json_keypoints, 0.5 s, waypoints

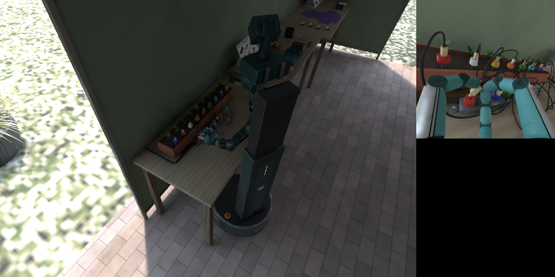R 275 221 950, 99 7 -15, 5 -98 -18, 6, tips 0 -20 136, 4 2 135, -8 5 135. Base. Camera -812 732 2154, 61 -31 -73, -46 -89 -1
{"arm": {"points": [156.9, 212.3, 967.9, 274.6, 233.8, 952.3, 275.8, 208.7, 947.8], "thumb": [0.0, -19.6, 136.4], "index": [3.8, 2.2, 135.1], "middle": [-7.9, 4.6, 134.8]}, "base": [0.0, 0.0, 0.000]}

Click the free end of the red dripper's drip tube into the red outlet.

{"arm": {"points": [167.8, 214.9, 950.4, 285.5, 240.6, 941.4, 288.2, 212.4, 940.2], "thumb": [0.0, 4.4, 118.3], "index": [-14.2, -12.8, 109.1], "middle": [10.1, -11.4, 112.8]}}
